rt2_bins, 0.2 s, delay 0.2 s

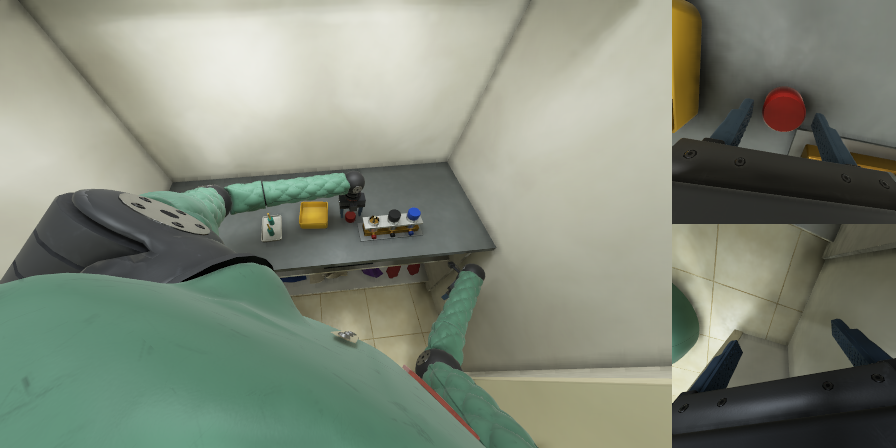R 732 -233 577, 0 0 -100, 95 -30 0, 110. L 680 338 837, 0 1 -100, 65 -76 0, 72. Base. Head 34 55. Camera 123 45 1678, 46 31 -83, 56 -83 0

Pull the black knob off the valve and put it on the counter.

0 128 128 128 128 128 128 0 135 104 151 128 128 128 88 128 128 128 128 128
